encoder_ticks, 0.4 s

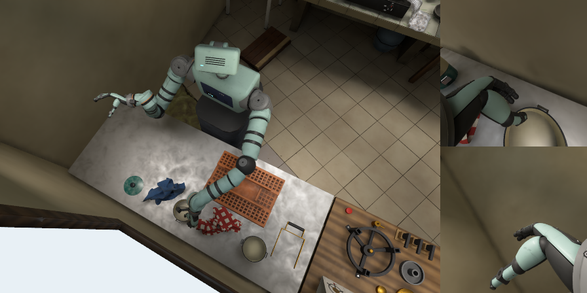R joints 53 19 3 130 -10 -122 132, 499 -359 474, 95 -30 -11, -28 -94 21, 81, tips 13 -10 103, 18 89 104, 3 90 105. L joints 89 39 -92 53 -117 60 -82, 716 183 107, 23 -52 -82, -49 -79 36, 29, tips 13 -19 104, 18 -60 105, 3 -61 105. Torso joints 235. Base. Camera 657 399 1430, -27 -20 -94, -53 85 -3
2646,2267,2077,3530,1937,663,3551,81,13,-10,103,18,89,104,3,90,105,3061,2492,1005,2654,712,2726,1115,29,13,-19,104,18,-60,105,3,-61,105,235,0,0,2048

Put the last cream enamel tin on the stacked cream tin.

2645,2267,2077,3530,1937,664,3552,81,13,-10,103,18,89,104,3,90,105,3050,2480,1011,2639,713,2704,1112,29,13,-18,105,18,-61,106,3,-61,105,235,0,0,2048
